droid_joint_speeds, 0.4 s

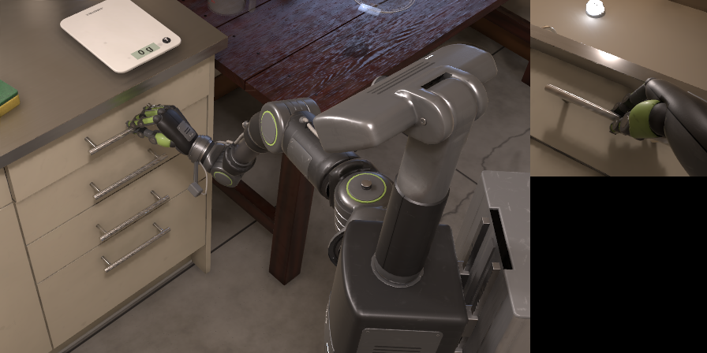R joints 82 65 16 59 -45 79 24, 489 -575 31, 90 -24 -36, 29 -30 91, 0, tips 15 47 112, 25 66 113, 7 57 114, -11 58 109, -28 72 99. Torso joints 695. Camera 270 603 1189, -3 -68 -74, -100 -2 6

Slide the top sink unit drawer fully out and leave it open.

[0.87, 0.63, -0.40, 0.83, -0.59, 0.03, -0.55, 1.00, -0.002, 0.005, -0.005, 0.000, 0.000, 0.000, 0.000, 0.007, 0.005, 0.000, 0.000, 0.000, 0.000, 0.000, 0.000, 0.000]
